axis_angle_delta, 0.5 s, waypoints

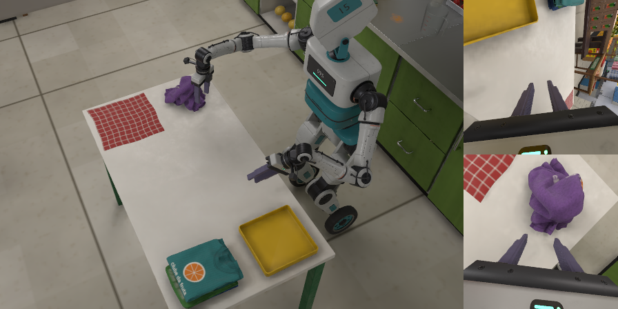R 556 -371 893, 5 -7 -100, -86 -52 -1, 71. L 592 211 922, 64 -37 -67, 69 -11 72, 36. Base. Camera 1237 1258 2557, -29 -57 -77, -88 47 -1

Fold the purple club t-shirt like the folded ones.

right position: -0.1 -1.6 -4.2; rotation: 0.01 0.01 -1.00 13.3
left position: 0.0 0.0 0.0
base: 0.0 0.0 0.0
